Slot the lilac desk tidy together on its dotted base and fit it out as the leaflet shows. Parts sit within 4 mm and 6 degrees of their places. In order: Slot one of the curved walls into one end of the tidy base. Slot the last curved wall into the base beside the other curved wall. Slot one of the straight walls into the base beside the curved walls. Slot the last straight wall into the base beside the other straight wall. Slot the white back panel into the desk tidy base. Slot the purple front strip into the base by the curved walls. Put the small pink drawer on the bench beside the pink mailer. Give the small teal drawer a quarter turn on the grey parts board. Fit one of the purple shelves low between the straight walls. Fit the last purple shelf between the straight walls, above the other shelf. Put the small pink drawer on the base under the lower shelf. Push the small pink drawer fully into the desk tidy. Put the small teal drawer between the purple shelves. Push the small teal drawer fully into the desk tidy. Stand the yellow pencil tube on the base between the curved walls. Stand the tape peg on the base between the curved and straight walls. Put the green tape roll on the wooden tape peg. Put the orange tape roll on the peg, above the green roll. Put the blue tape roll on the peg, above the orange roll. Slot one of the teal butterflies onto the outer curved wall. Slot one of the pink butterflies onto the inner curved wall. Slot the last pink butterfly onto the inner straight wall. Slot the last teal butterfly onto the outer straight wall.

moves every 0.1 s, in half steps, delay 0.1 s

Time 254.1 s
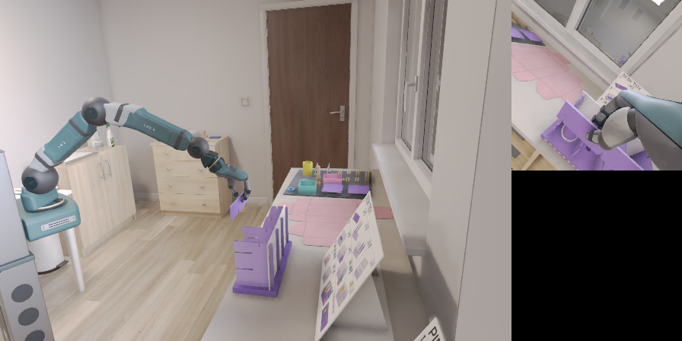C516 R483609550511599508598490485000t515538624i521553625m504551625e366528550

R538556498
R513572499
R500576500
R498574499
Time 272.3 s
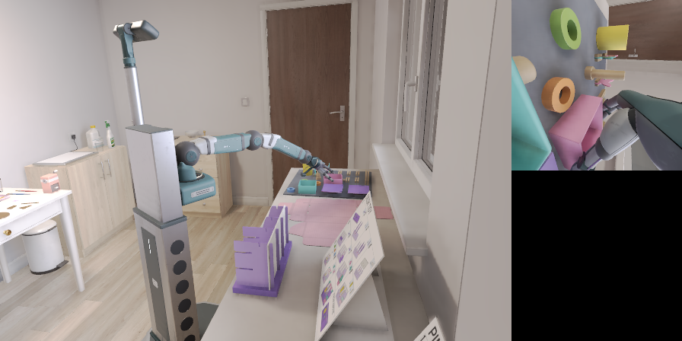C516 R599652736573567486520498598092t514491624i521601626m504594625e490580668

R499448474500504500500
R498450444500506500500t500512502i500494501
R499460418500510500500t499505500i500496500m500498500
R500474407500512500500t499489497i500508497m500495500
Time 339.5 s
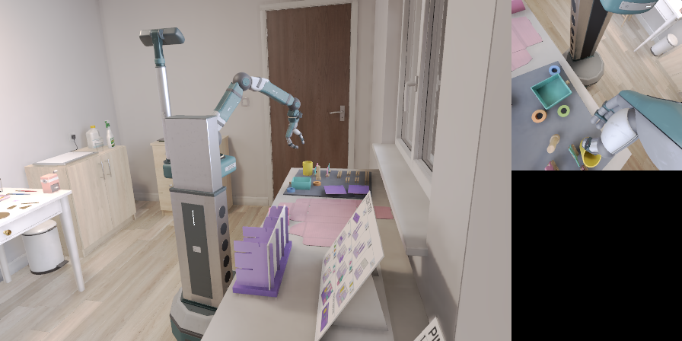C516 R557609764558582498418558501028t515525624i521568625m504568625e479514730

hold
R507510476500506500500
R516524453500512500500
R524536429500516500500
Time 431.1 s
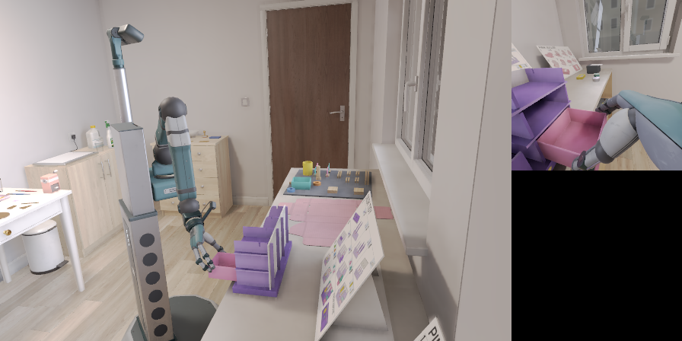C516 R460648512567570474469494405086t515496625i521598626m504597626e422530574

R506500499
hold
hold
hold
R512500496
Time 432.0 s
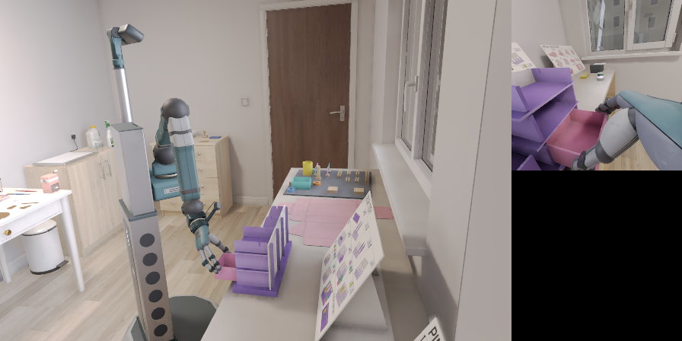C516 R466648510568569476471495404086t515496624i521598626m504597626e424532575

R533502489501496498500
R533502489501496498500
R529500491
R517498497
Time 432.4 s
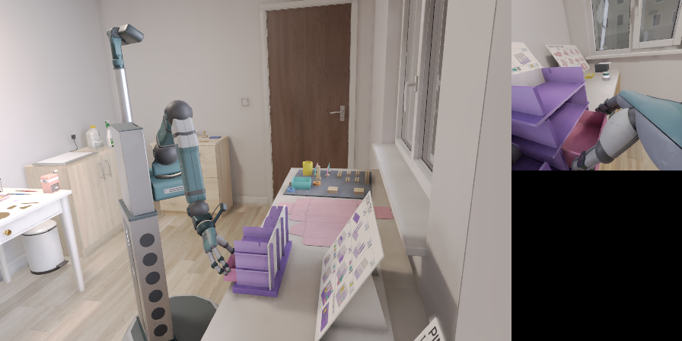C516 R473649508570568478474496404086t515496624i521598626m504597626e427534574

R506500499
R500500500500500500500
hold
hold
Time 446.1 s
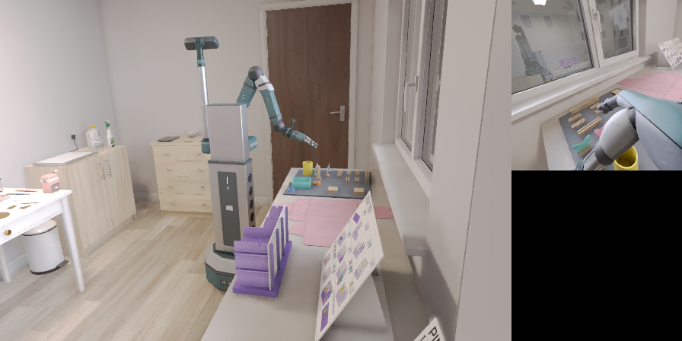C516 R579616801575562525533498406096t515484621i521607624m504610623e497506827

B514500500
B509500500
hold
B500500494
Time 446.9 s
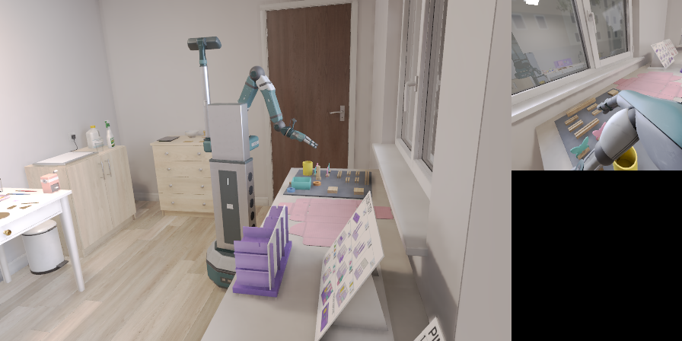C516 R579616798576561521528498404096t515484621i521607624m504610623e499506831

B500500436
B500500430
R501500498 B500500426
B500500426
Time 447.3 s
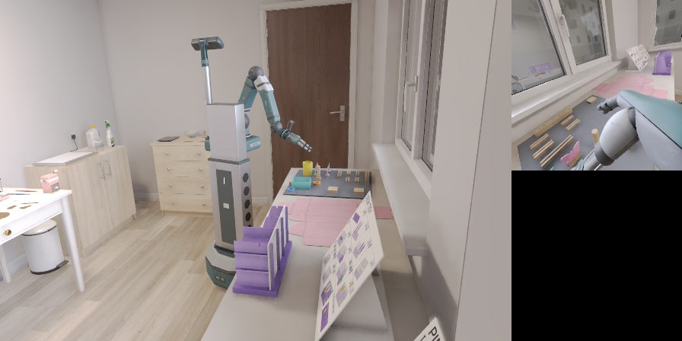C516 R569616773579562504506498400096t515484621i521607624m504610623e497506823

B500500428
B500500434
B500500441
B500500452
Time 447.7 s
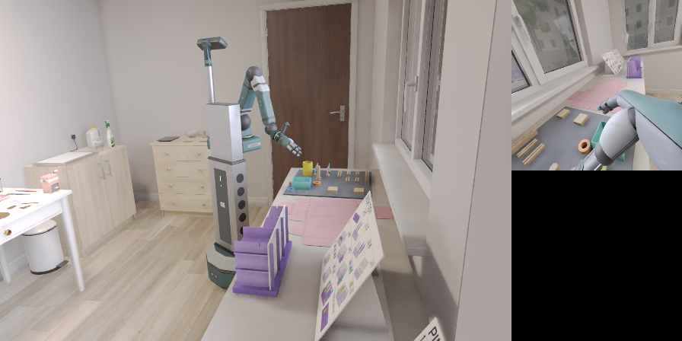C516 R553616751578562487485498401096t515484621i521607624m504610623e494506815

R499500502 B500500463
B500500476
R502498501 B500500490
hold
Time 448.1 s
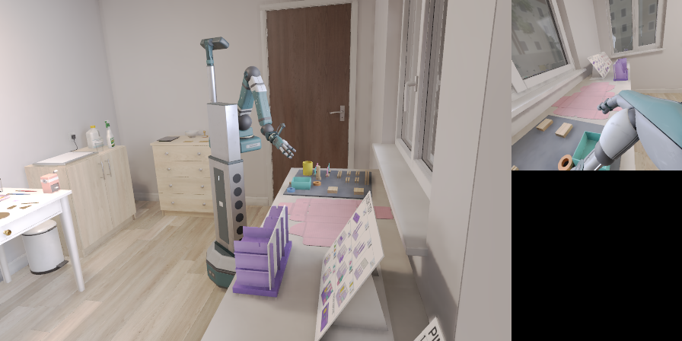C516 R544616743576562480475498403096t515484621i521607624m504610623e491506811

hold
hold
R501518491500500503500 B500500500
R503538482501500506500
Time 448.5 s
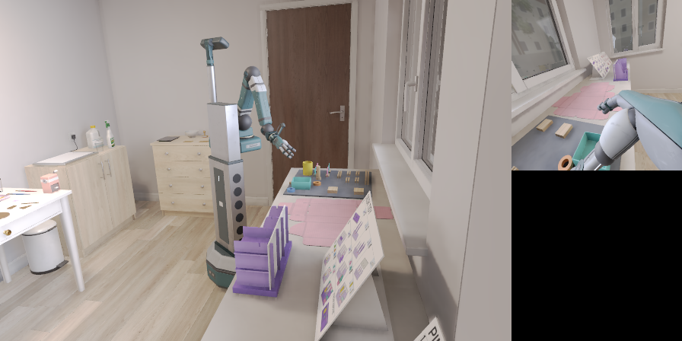C516 R545616742576562480476498403096t515484621i521607624m504610623e491506811

R504556473501500506500
R504566466500500507500
R504570463501500508500
R503568465501500508500
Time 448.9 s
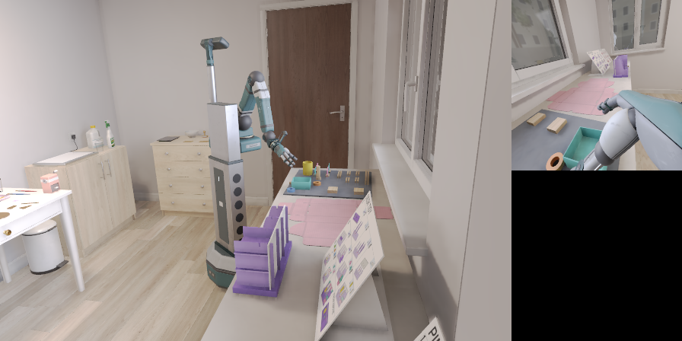C516 R546629736573566481476498403096t515484621i521607623m504610623e497513800

R501556471501500508500
R501540478501500506500
R498522489
hold
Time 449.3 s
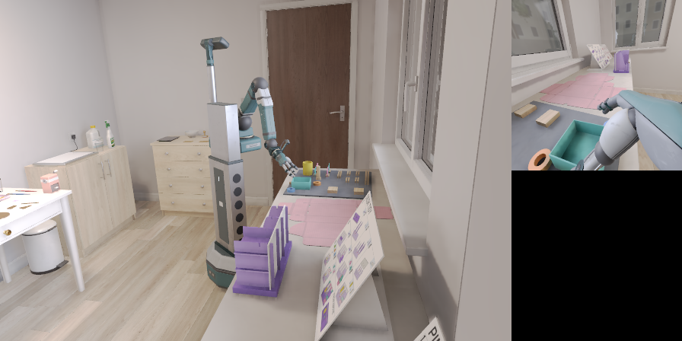C516 R546640731570569482477498403096t515484621i521608623m504610623e502522791

hold
hold
R500522500
R500544500
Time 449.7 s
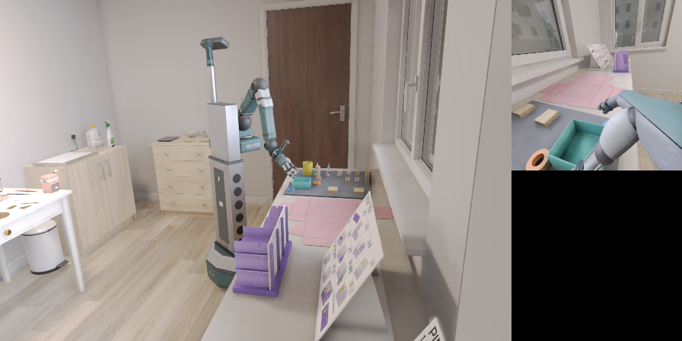C516 R546641730570569481476498403096t515484621i521608623m504610623e502523790

R500552500
R500548500
R499528502
hold
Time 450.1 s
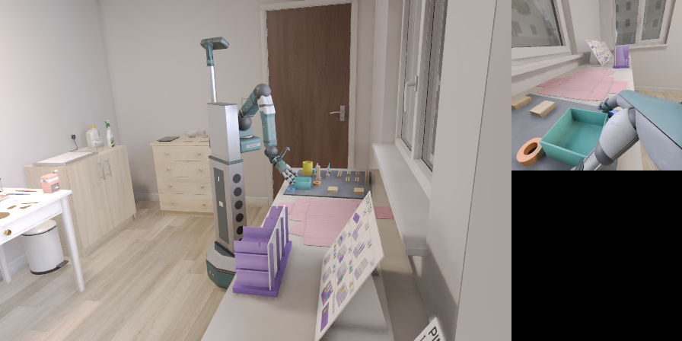C516 R546652731570569482476498403096t515484621i521608623m504610623e505531784

hold
Rt500503502i500493502m500495502
Rt500504502
Rt500505502i501494501m500495501
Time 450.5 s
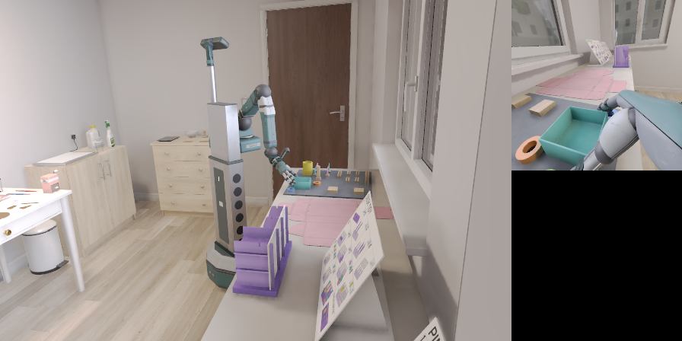C516 R546652731570569482476498403096t515485622i521602625m504607625e506532783

Rt500505501m500495500
Rt500499500i500506498m500495500
Ri500507498m500494500
Rm500494500
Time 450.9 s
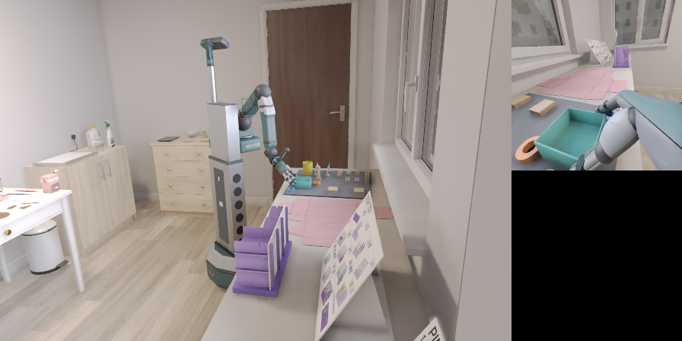C516 R546652731570569482476498403096t515487623i521598627m504601625e506532783

Rm500494501
Rm500494500
Rm500495500
Rt500505501i500499500m499500500
Rt500512503i500496501m500499500
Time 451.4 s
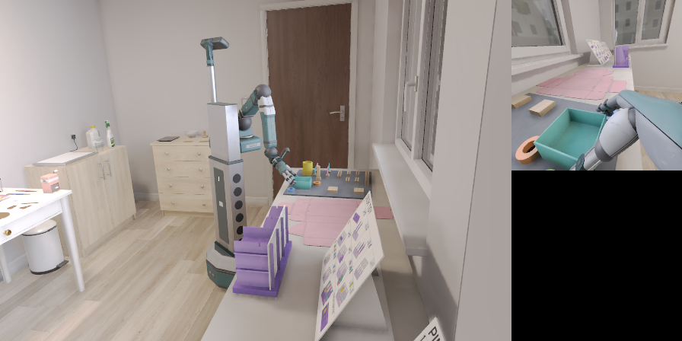C516 R546652731570569482476498403096t515486622i521602625m504594625e506532783

Rt500517504i500493502m500496500
Ri500495501m500493500
Rt500515503i500492501m500489499
hold
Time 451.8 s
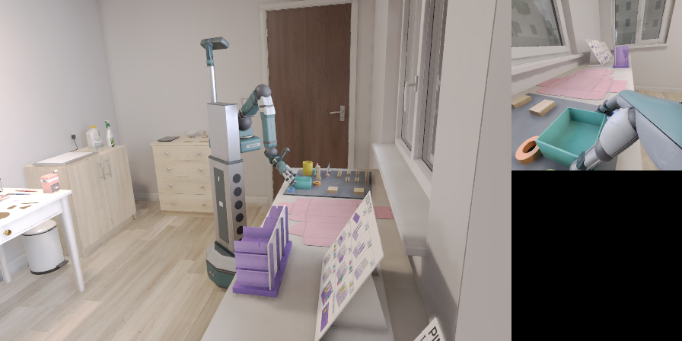C516 R546652731570569482476498403089t515492624i521597627m504595625e506532783

hold
hold
R501484498
R501470498
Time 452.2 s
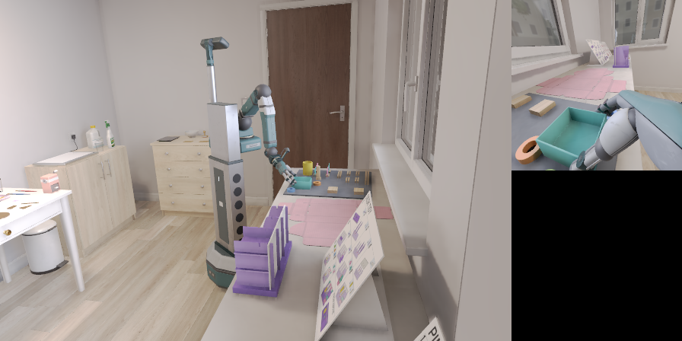C516 R546652731570569482476498403087t515492624i521595627m504594625e506532783

R500466500
R499468502
R500480500t498514503m501490500
hold
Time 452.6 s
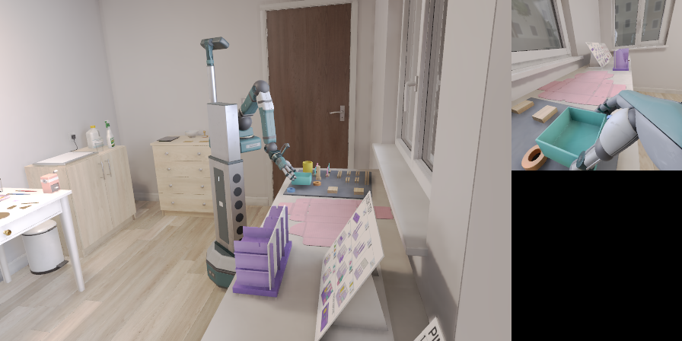C516 R546645730570569481476498403087t515492624i521595627m504594625e503526787

hold
hold
R508480489499498502500
R517458476
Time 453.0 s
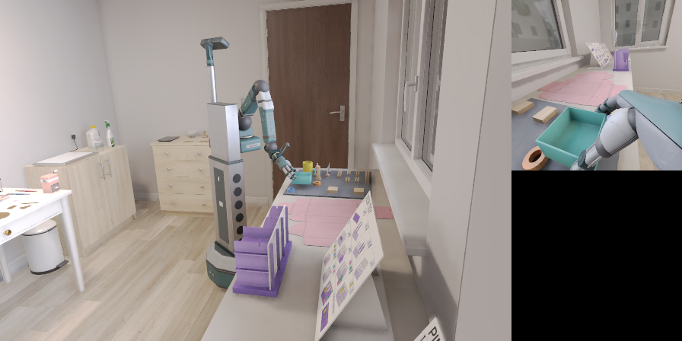C516 R546644730570569482477498403089t514491624i521595627m505595625e503526787

R524440466497498500500
R526432460497498500500t501515503i499495501m500490500
R524438463499498502500
R519452474499498502500
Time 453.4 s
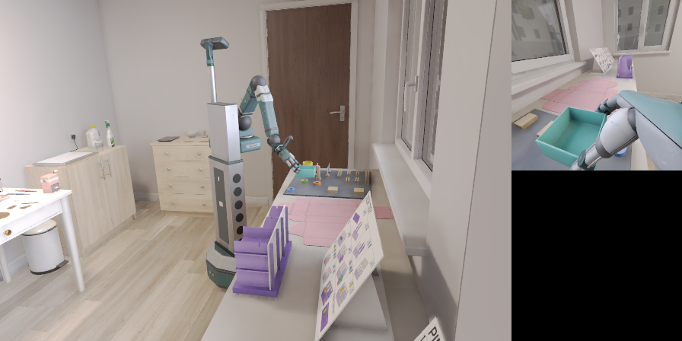C516 R551631722569570481478496403088t514492624i521596627m504595625e500519793

R510474485
hold
hold
hold
hold
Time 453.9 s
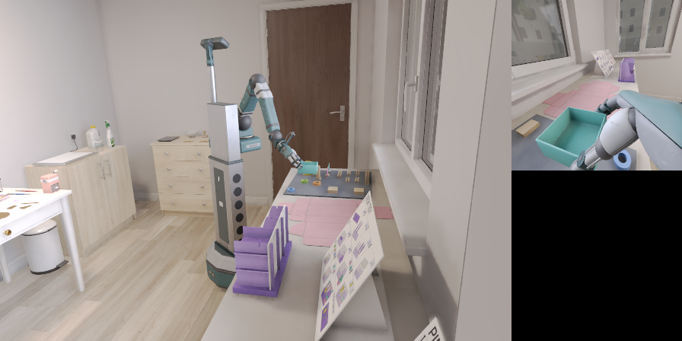C516 R553626720569570482479495402088t515493624i521596627m504595625e499517796

hold
hold
Rt499512503i500493501m500489500
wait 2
B498500502
B491500508
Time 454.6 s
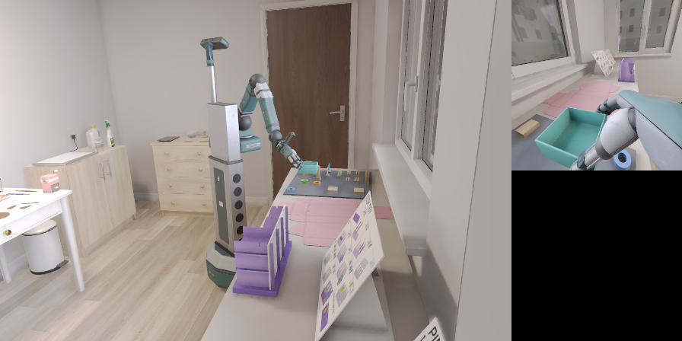C516 R553626720569570482479495402088t515491624i521595627m504594625e499517796

R498500499 B482500517
B472499527
R498500499 B463499535
B456498541
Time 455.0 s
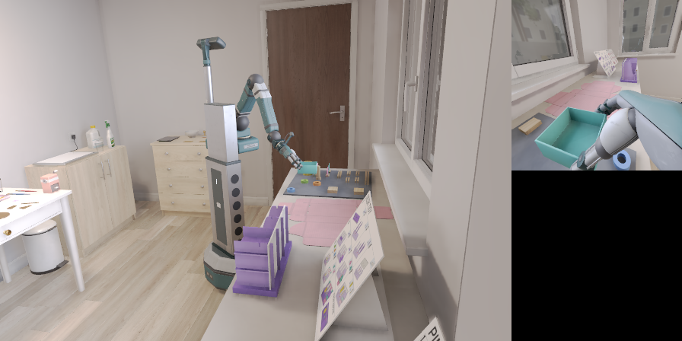C516 R553626720570570485483495402088t515491624i521595627m504594625e495517793

R500500500 B449498548
B442497554
R500500500 B437497558
B435496561
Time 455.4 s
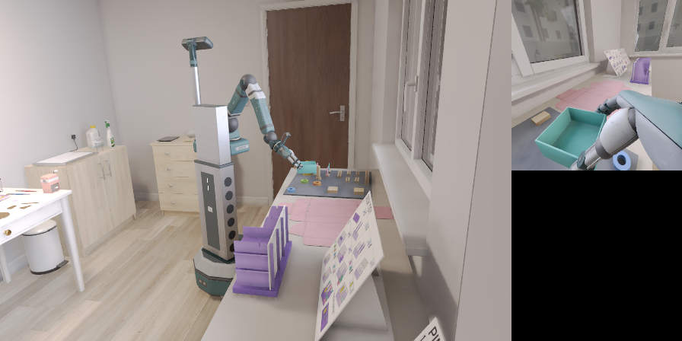C516 R551626721571570493495495400088t515491624i521595627m504594625e483517785

R502500501 B433496563
B432496563
B433496561
B436496560
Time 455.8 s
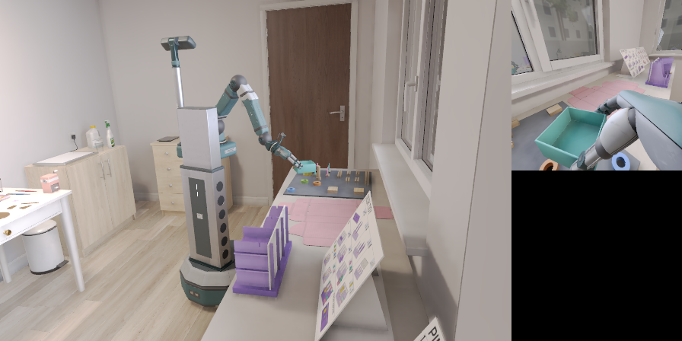C516 R549626722571570509517495402088t515491624i521595627m504594625e470517771

B439496556
B444497551
B450497545
B457498540
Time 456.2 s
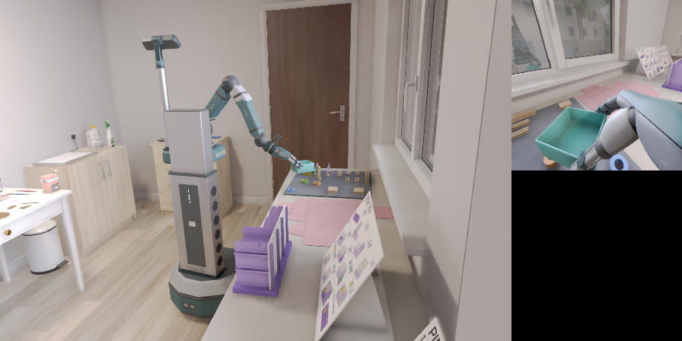C516 R547626721568570521534495406088t515491624i521595627m504594625e461517757

R502500501 B465498531
R500500500 B474499523
B483499514
R500500500
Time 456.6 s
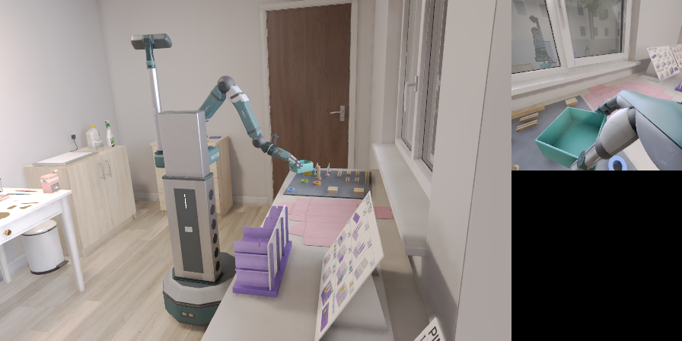C516 R546626721566570528544496410088t515491624i521595627m504594625e456517747

B495499499
B488499492
B478500483
B469500471
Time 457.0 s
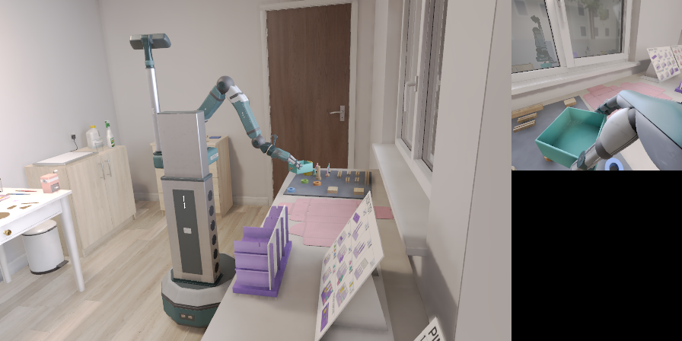C516 R545627718566570528544495410088t515491624i521595627m504594625e455517743

B461501464
R500500500 B453502457
B446502451
B440503448
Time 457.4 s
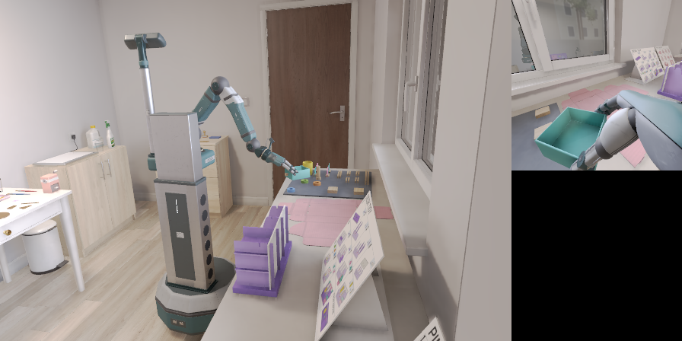C516 R535627688568570522535495406088t515491624i521595627m504594625e449517722

B436503444
B433504443
R498498499 B431504441
B432504442
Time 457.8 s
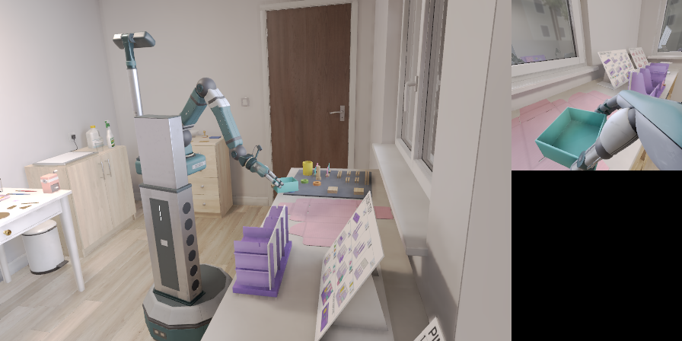C516 R514627641571570511519495402088t515491624i521595627m504594625e434517689

B433504443
R499500502500500500500 B436504446
B439504450
B445503456
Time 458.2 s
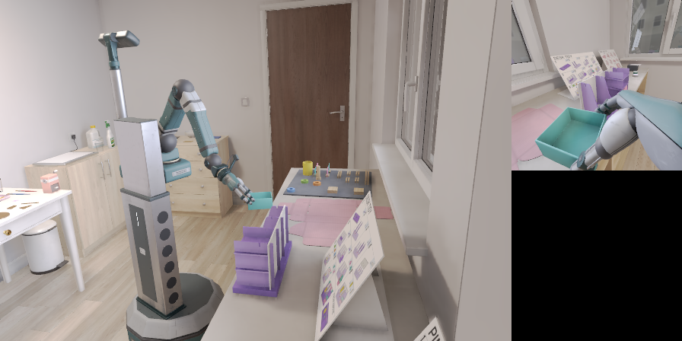C516 R483627595571570498502495400088t515491624i521595627m504594625e412517656

B451503462
B458502467
R502500501 B467502475
B476502482
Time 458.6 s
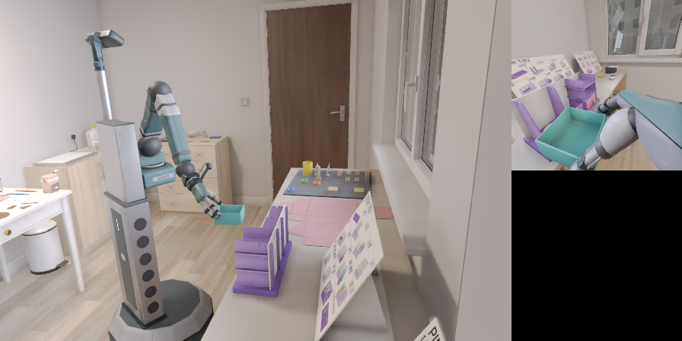C516 R455627565571570489489496401088t515491624i521595627m504594625e393517635

R502498504 B486501490
hold
R502500501
hold
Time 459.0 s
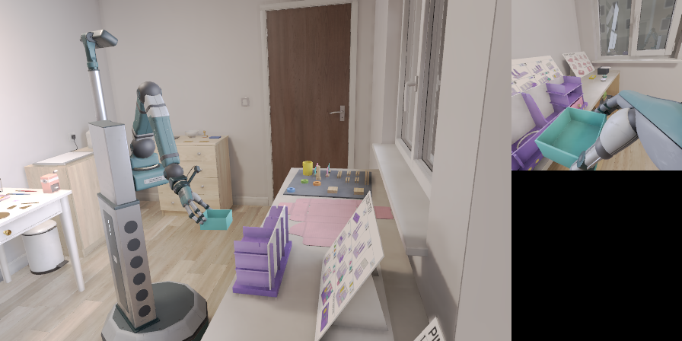C516 R446626557570570487486496401088t515491624i521595627m504594625e387517629

hold
hold
hold
R500500497 B500500500
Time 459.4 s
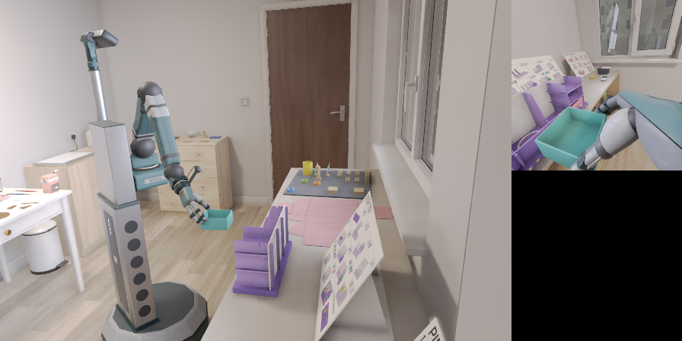C516 R446627557570570487486495401088t515491624i521595627m504594625e387517629

R502502480500502500500
R506506457500504500500
R512510435500506500500
R512512420500506500500
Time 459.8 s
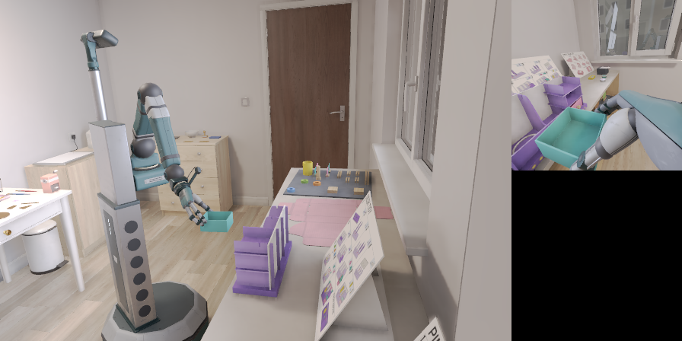C516 R447627554570570486485496401088t515491624i521595627m504594625e387519627

R511512412498508499500
R510512409498508499500
R509514408500506500500
R510512407500506500500
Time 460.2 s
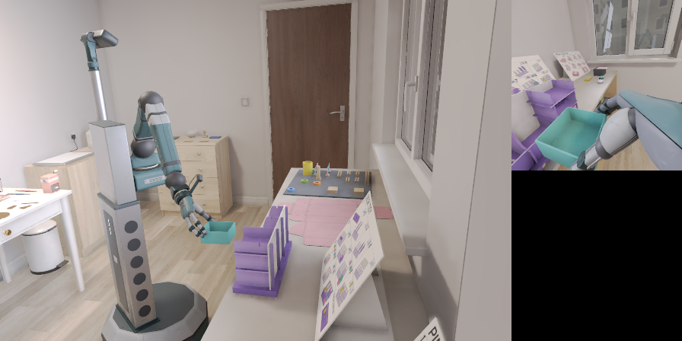C516 R450630534570570483480496402088t515491624i521595627m504594625e390527618

R512512410498506499500
R516510418
R524506441500502497500
R529502466
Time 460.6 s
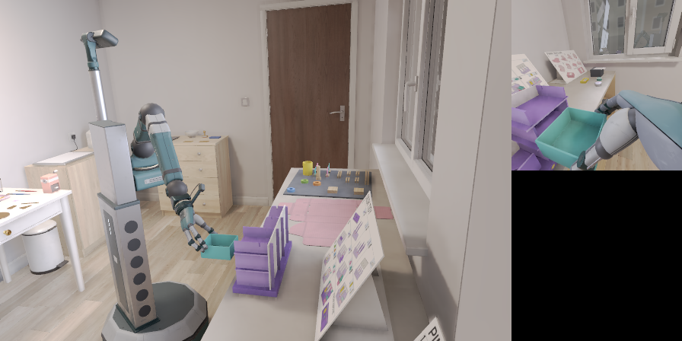C516 R454633515569570480476496403088t515491624i521595627m504594625e391539610

R519500487
hold
hold
hold
